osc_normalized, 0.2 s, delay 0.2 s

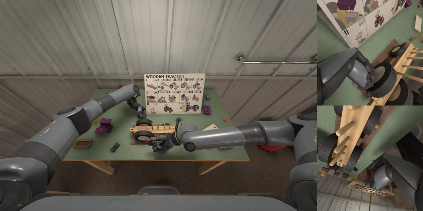R 355 52 954, 2 100 0, -22 0 -98, 9, tips 17 30 123, 25 65 125, 6 45 64, -14 43 56. L 536 102 883, -83 -24 -49, -55 41 73, 0, tips 27 -41 82, 24 -49 125, 6 -44 75, -13 -40 67. Base. Head 0 50. Camera 128 0 1528, 64 0 -77, 0 -100 0

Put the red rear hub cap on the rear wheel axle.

[0.048, 0.075, -0.162, -0.014, -0.010, -0.123, 1.00, 0.000, 0.000, 0.000, 0.000, 0.000, 0.000, 0.000, 0.000, 0.000, 0.000, 0.000, 0.000, -0.002, 0.001, 0.001, 0.000, 0.000, 0.000, 1.00, -0.002, -0.003, 0.006, 0.000, 0.000, 0.000, 0.000, 0.000, 0.000, 0.000, 0.000, 0.000, 0.000, 0.000, 0.000, 0.000, 0.000]
